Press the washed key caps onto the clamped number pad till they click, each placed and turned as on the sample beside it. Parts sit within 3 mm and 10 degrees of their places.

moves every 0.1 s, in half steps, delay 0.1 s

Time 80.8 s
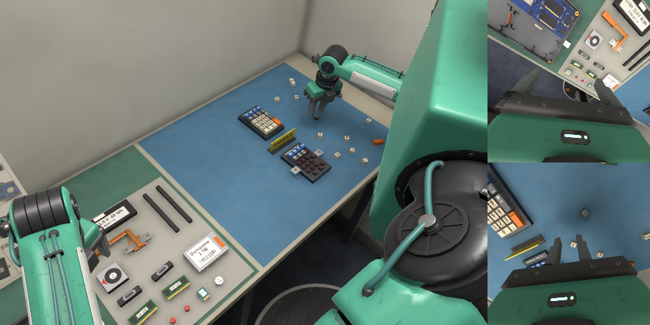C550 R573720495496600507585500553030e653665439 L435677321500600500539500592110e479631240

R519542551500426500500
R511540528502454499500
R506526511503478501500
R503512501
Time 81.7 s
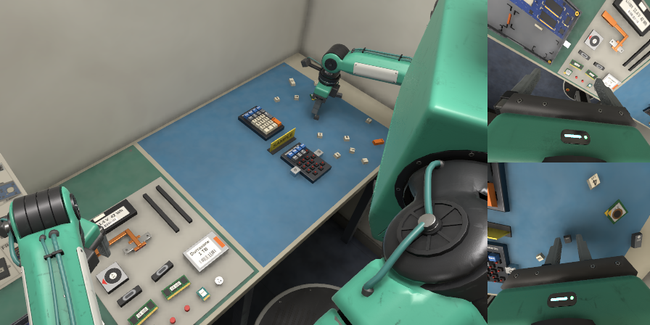C550 R577729507492600504543500590030e656655453 L435677322500600500539500592110e479631240

R499498498
R499498496
hold
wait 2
R501508497500496500500
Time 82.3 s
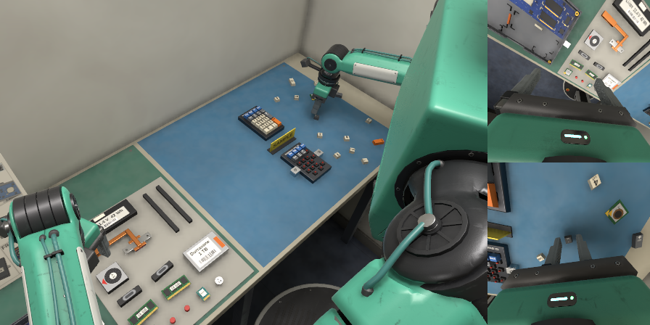C550 R576729507492600504543500590030e656656453 L435677322500600500539500592110e479631240

R501518497500492500500
R499524498500492500500
R499524498500494500500
R501518497500496500500
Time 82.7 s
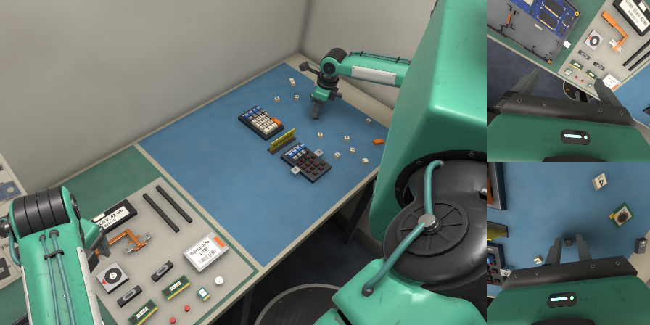C550 R576733507492600503538500592030e655656453 L435677322500600500539500592110e479631240

R502510499
hold
hold
R501498497500500500470
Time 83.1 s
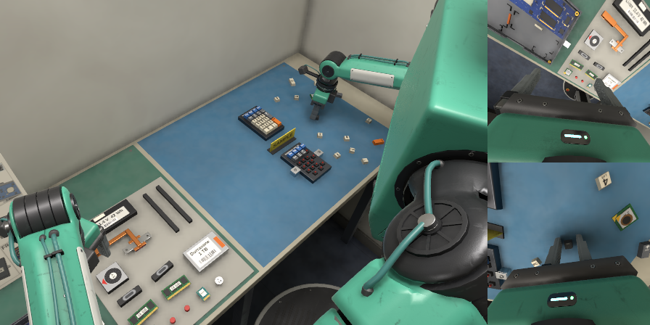C550 R576736507492600503537500593030e654657453 L435677322500600500539500592110e479631240

hold
hold
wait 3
R502482499
R501464497500498500500
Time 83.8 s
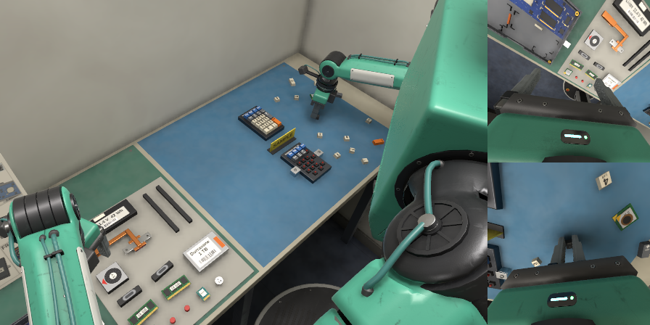C550 R576736507492600503537500593015e654657453 L435677322500600500539500592110e479631240

R500442494500486500500
R499432485500470500500
R496438470500442500500
R494454456500418500500e523448537
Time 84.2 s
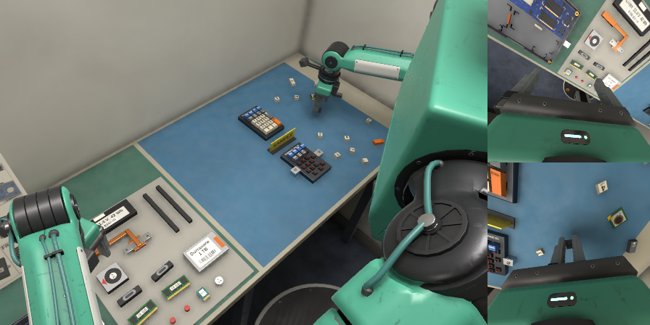C550 R576725505492600503527500596015e658651456 L435677322500600500539500592110e479631240

R489474442500402500500e514450537
R486490431498398501500
R486498427498396501500
R486498427500396500500
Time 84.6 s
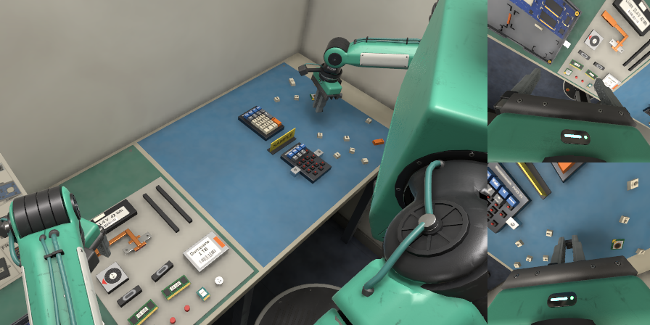C550 R573719494492600497460500592015e662640464 L435677322500600500539500592110e479631240

R486498427500396500500
R486498425498396501500e474468542
R486498425498396501500e470478537
R486498427501396502500e465488533
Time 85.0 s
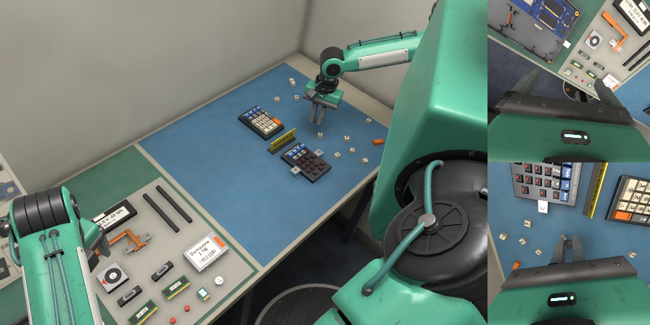C550 R570719478497600492407500538015e658631474 L435677322500600500539500592110e479631240

R486502431501396502500e463500527
R487508435498400501500e461514517
R491522446500410500500
R494532462500428500500
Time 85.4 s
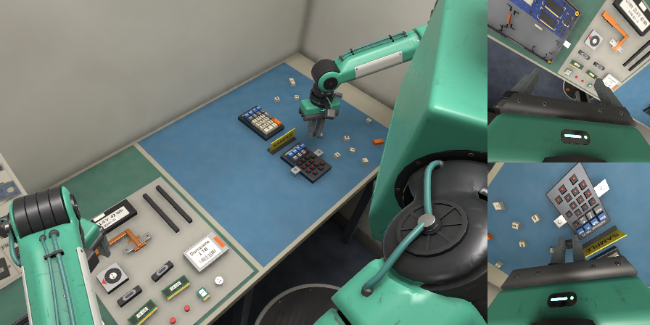C550 R567720463503600492407500463015e651631479 L435677322500600500539500592110e479631240

R497530478500456500500
R499520490500480500500
R501510496
R501502497498498501500
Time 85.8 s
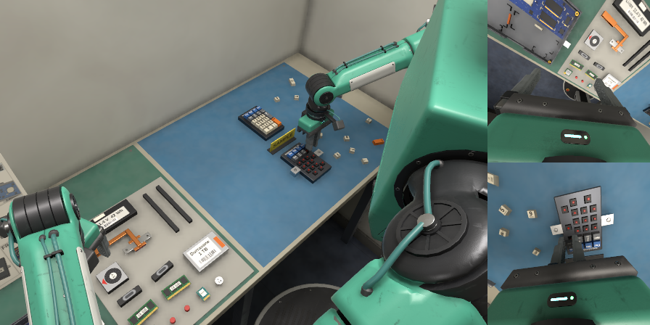C550 R566726458506600494427501432015e646635479 L435677322500600500539500592110e479631240

hold
hold
R499502498
R497504497
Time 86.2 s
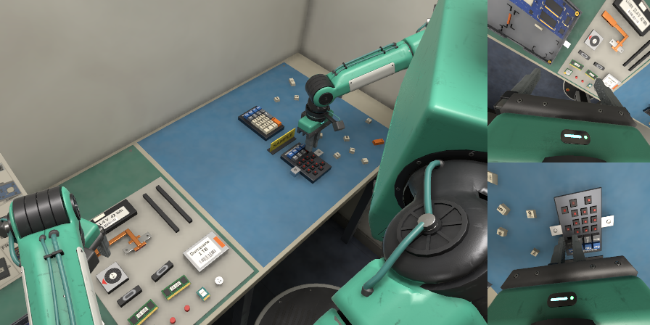C550 R566727458506600493427500431015e646635479 L435677321500600500539500592110e479631240

R499508496
R501510497
R502510499
R500508500502500499510
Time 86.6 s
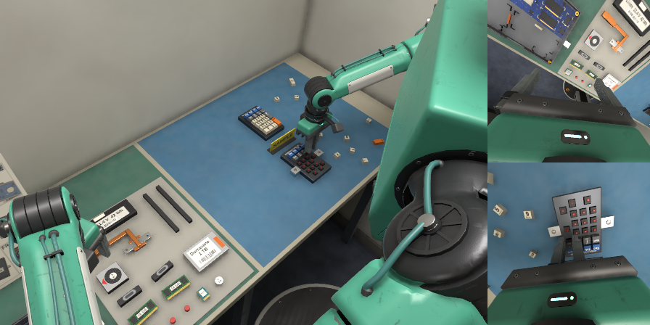C550 R565729457506600493427500431015e646637478 L435677321500600500539500592110e479631240

R500504500500500500507
R501500497501500502500
hold
hold
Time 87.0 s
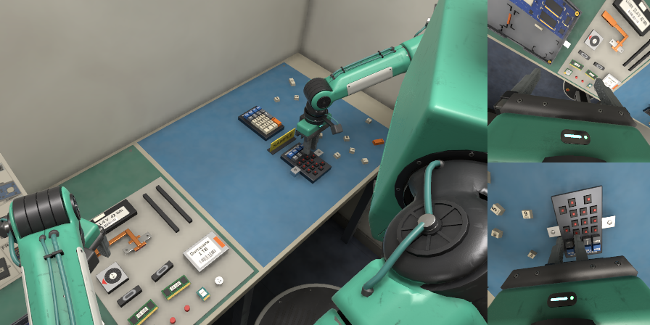C550 R565730458506600494427500431022e646638477 L435677321500600500539500592110e479631240

hold
R502494499
R502488499500500500478
hold
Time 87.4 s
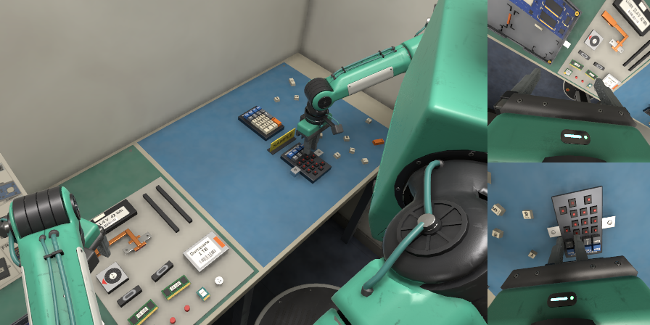C550 R565729458506600494427500431022e646638478 L435677322500600500539500592110e479631240

R502494499
hold
R502500499
R502504499
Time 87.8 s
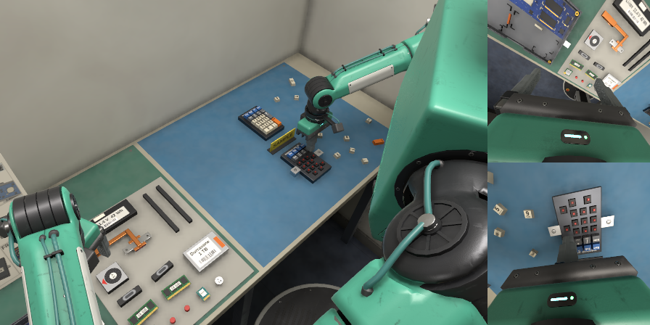C550 R565728458506600494427500431000e646637478 L435677322500600500539500592110e479631240

R501510497
R501514497
R501518497
R502524499
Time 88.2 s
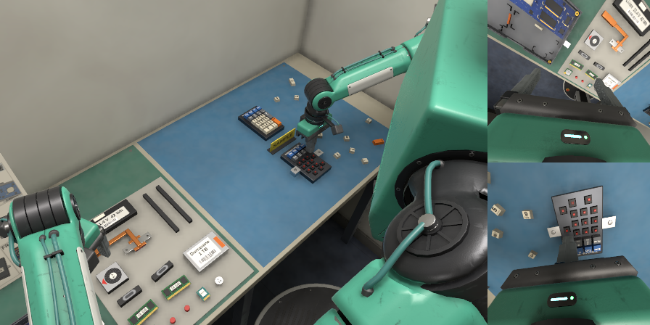C550 R565730458506600494427500432000e646638477 L435677321500600500539500592110e479631240

R502530499e497526484
R502532499
R502532499497500499500
hold
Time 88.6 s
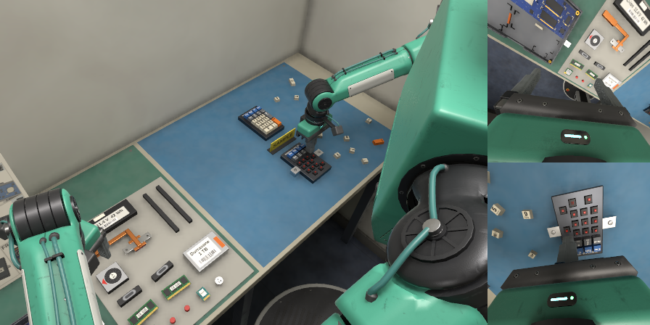C550 R565730458505600495427501431000e646639477 L436677321500600500539500592110e479631240

hold
R502512499
R502494499
R504484501498498501500
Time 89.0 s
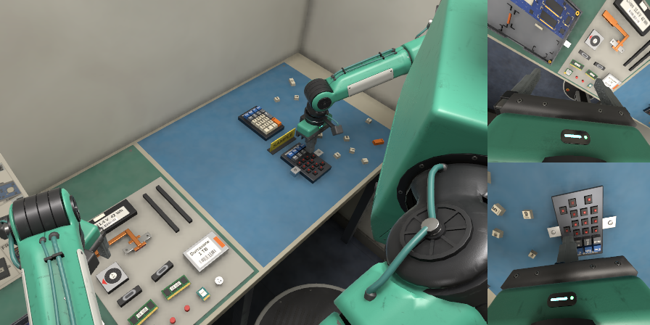C550 R565730458506600495427501431000e646639477 L435678321500600500539500592110e479632240

R511476503498494501500
R530468509500484500500
R552462517500474500530
R578468533500464500500
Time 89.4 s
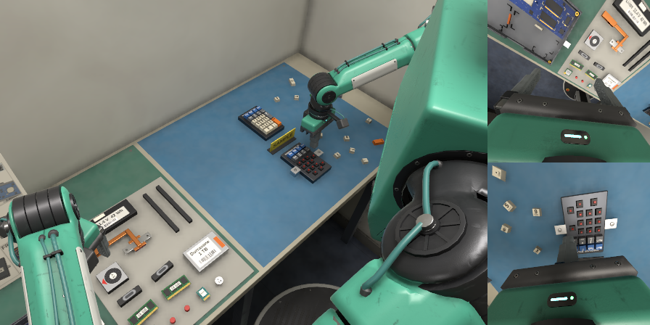C550 R569724459507600495433500426000e647632480 L435677321500600500539500592110e479631240

R600478543500458500500
R616488550500454500500
R623494552500452500500
R624496552500452500500
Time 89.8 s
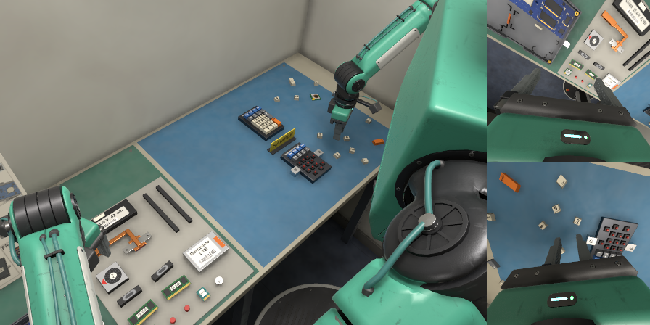C550 R591721469508600497460500408030e647602492 L436677322500600500539500592110e479631240

R622496550500452500500
R624496552500454500500
R626496551500454500500
R626496549500458500500
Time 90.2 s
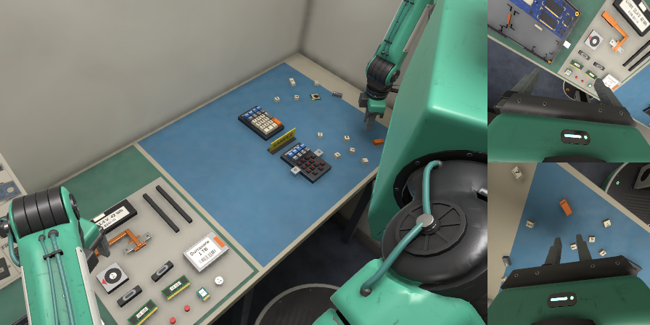C550 R617721480509600500494500400030e631578499 L435677322500600500539500592110e479631240

R623498548499464498500
R618504545499476498500
R611510541500488500500
R588524532500494500500
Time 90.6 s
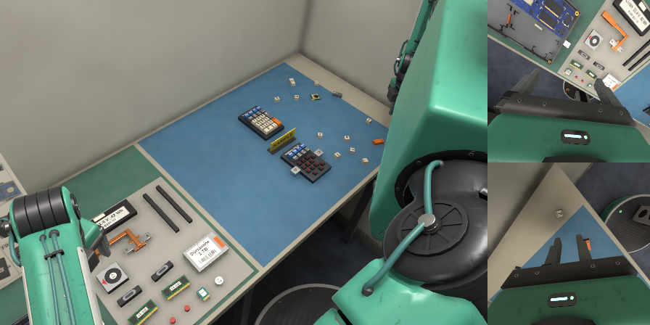C550 R642721491508600501516500401030e633574498 L435677322500600500539500592110e479631240

R566536520
R541532510
R518520504
R508508499
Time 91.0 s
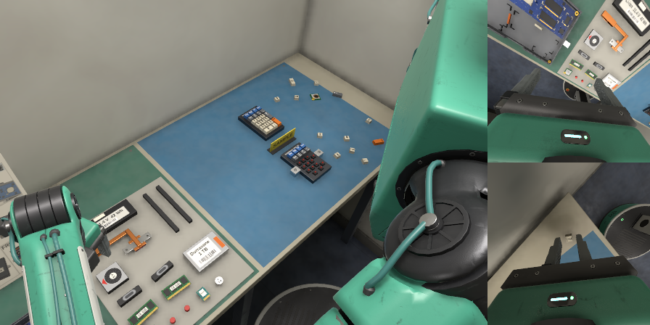C550 R653728496508600501518500402030e641581495 L436677322500600500539500592110e479631240

R505502496
hold
hold
hold
hold
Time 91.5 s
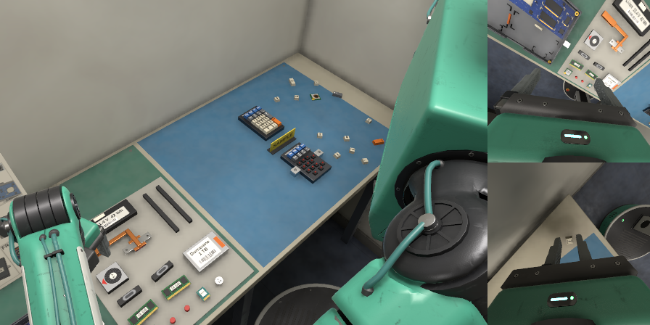C550 R654729496508600502518500402030e642582495 L435677322500600500539500592110e479631240

hold
R503498497
hold
hold
R501502496
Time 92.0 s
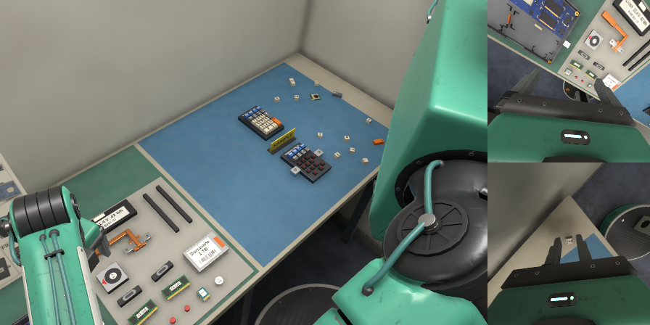C550 R654729496508600502518500402030e642582495 L435677322500600500539500592110e479631240

R499508496500498500500
R497514497500496500500
R497516497500496500500
R497518497500496500500
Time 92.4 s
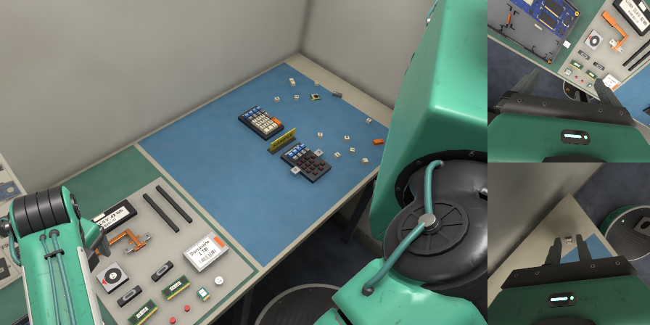C550 R653732496508600502519500402030e641584495 L435677322500600500539500592110e479631240

R499518496
R501512496
R501506497
hold
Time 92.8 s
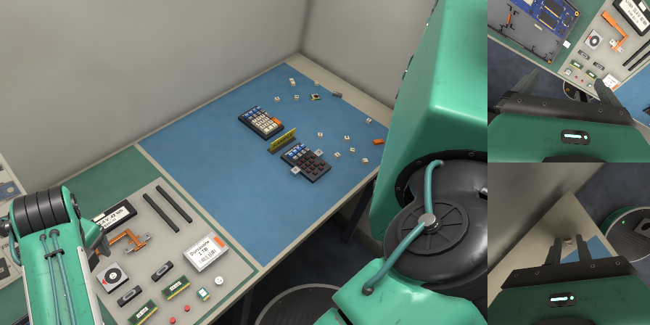C550 R652735496509600501521500402030e642588495 L435677322500600500539500592110e479631240

hold
hold
R501496497502500499470
hold
R503498497
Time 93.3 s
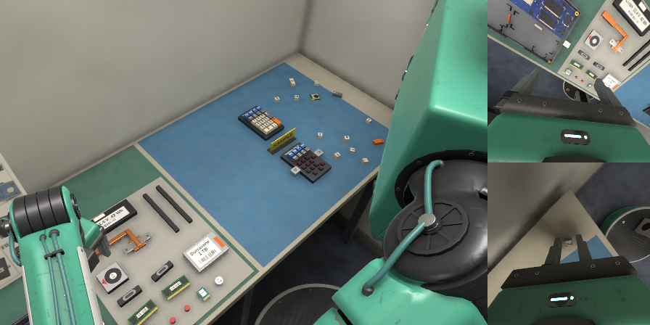C550 R652735496509600502521500402029e642588495 L435677322500600500539500592110e479631240

hold
hold
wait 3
R501498497500500500530
hold
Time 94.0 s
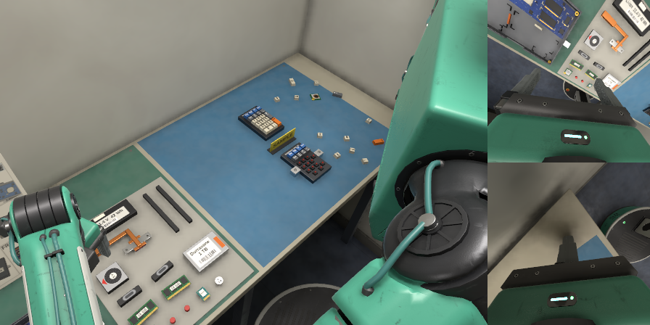C550 R652735496509600502521500402000e642588495 L435677322500600500539500592110e479631240

hold
hold
R503492497
R503482497
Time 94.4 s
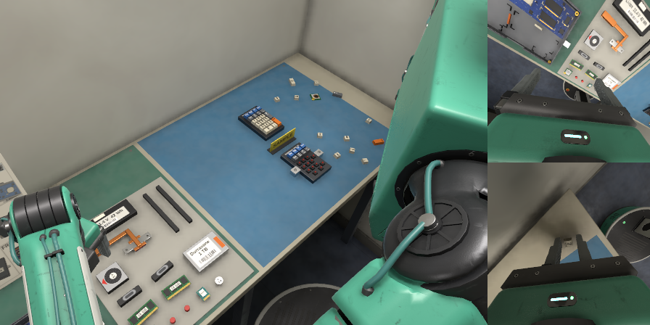C550 R652735496509600502521500402030e642588495 L435677322500600500539500592110e479631240

R503472497
R501466497
R501470497
R503484497
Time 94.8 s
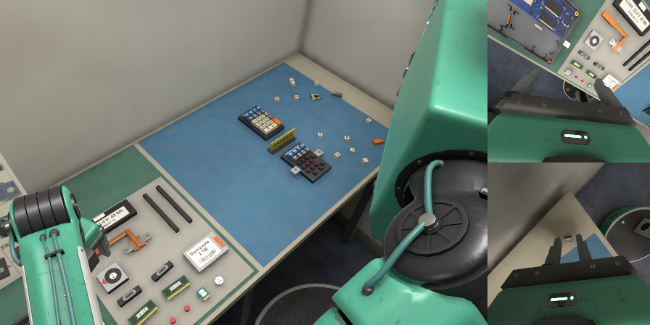C550 R652731496509600502521500402030e641584496 L435677322500600500539500592110e479631240

hold
R503498497
hold
R501504497
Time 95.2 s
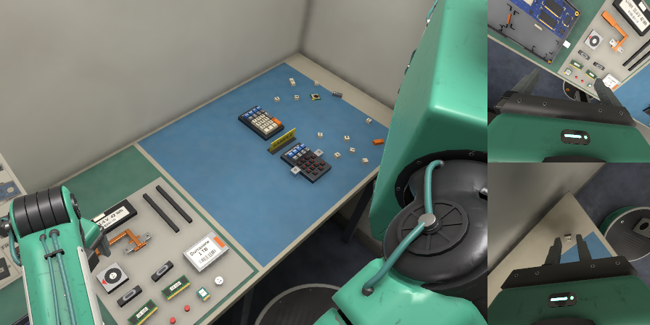C550 R652729496509600502521500402030e641582496 L435677322500600500539500592110e479631240

R501514497500502500500
R503522497500504500500
R504524499501504502500
R504520499
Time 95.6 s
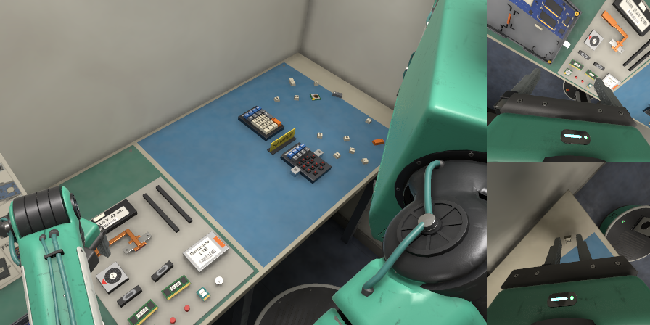C550 R652733496509600502519500402030e641585496 L435677322500600500539500592110e479631240

R501514497
R503506497
hold
hold
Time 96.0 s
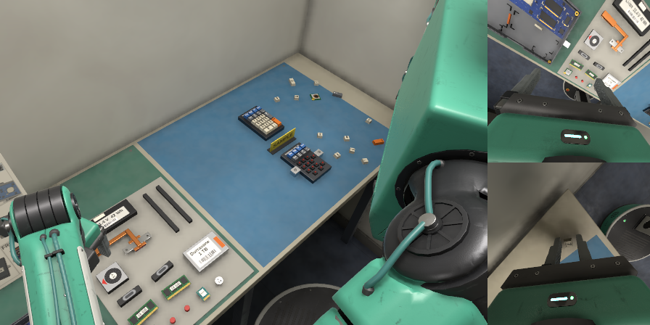C550 R652736496508600502519500402030e642589495 L435677322500600500539500592110e479631240

R501496497500500500470
hold
hold
hold
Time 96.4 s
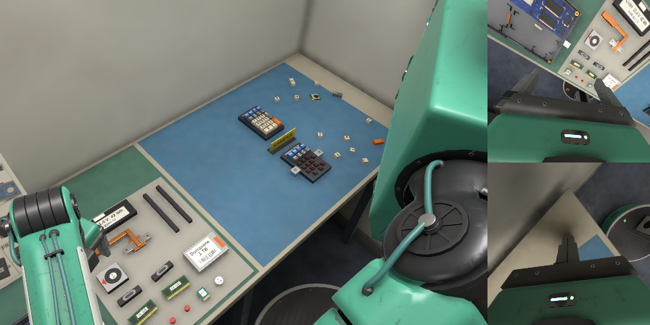C550 R652735496508600502519500402000e642588495 L435677322500600500539500592110e479631240

hold
hold
R503498497500500500530
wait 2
R504500499
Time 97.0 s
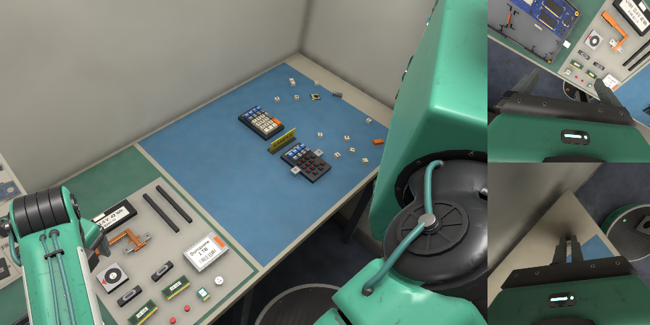C550 R652735495508600501518500402021e642588495 L435677322500600500539500592110e479631240

hold
hold
R503492497
R503482497
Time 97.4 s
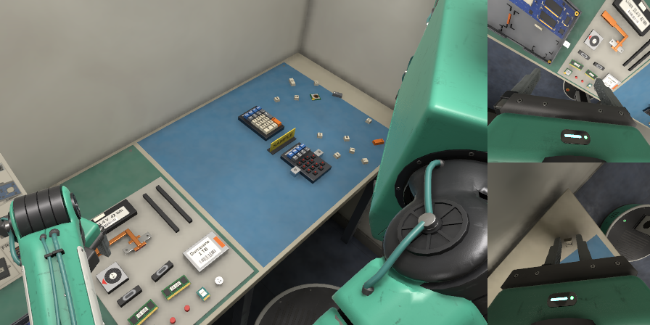C550 R652736496508600502518500402030e642589495 L435677322500600500539500592110e479631240

R501472497
R501466497
R504470499
R503484497
